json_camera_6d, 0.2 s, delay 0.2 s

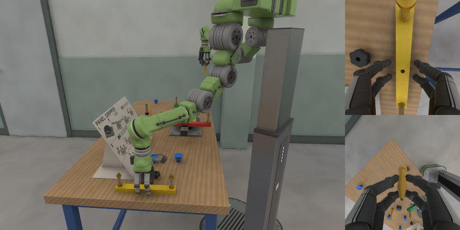R 265 -424 1801, 2 94 33, 71 22 -67, 11, tips 19 -13 147, 18 13 147, -18 6 144, -18 -6 144. L -107 284 860, 3 94 34, -8 34 -94, 48, tips 18 32 147, 18 -32 147, -18 -31 147, -18 32 147. Base. Camera 572, -2 -94 -33
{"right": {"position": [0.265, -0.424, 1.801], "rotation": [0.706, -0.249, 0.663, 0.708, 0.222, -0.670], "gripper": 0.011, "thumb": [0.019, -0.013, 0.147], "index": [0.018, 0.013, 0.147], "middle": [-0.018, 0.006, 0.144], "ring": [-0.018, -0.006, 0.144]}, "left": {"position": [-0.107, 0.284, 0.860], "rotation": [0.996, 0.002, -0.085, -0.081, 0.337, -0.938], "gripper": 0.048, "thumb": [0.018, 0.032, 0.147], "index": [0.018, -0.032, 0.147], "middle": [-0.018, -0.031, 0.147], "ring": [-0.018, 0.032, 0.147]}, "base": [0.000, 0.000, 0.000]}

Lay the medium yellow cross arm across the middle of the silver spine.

{"right": {"position": [0.266, -0.424, 1.801], "rotation": [0.706, -0.248, 0.664, 0.708, 0.222, -0.670], "gripper": 0.000, "thumb": [0.019, -0.004, 0.143], "index": [0.018, -0.001, 0.141], "middle": [-0.018, 0.000, 0.142], "ring": [-0.018, 0.001, 0.141]}, "left": {"position": [-0.106, 0.284, 0.860], "rotation": [0.996, 0.005, -0.084, -0.081, 0.334, -0.939], "gripper": 0.045, "thumb": [0.018, 0.029, 0.147], "index": [0.018, -0.029, 0.147], "middle": [-0.018, -0.028, 0.147], "ring": [-0.018, 0.029, 0.147]}, "base": [0.000, 0.000, 0.000]}
